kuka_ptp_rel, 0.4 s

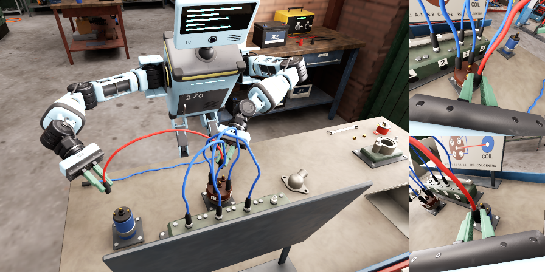R joints 133 66 -94 64 -43 51 -54, 688 -474 165, 70 54 -47, 61 -80 -1, 15. L joints 141 12 -110 88 -124 27 62, 653 -104 125, 61 -62 -49, -71 -70 0, 15. Torso joints 319. Camera 1239 -351 717, -76 24 -61, 30 96 0

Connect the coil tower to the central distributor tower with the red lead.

R: PTP_REL {A1 -2.60, A2 -7.55, A3 0.65, A4 -9.53, A5 2.59, A6 0.69, A7 -3.68}
R: GRIP(0.3)
L: PTP_REL {A1 -0.78, A2 -4.90, A3 -2.77, A4 -11.03, A5 9.48, A6 -5.78, A7 -8.90}
L: GRIP(0.4)
SET_torso({t1 3.2})
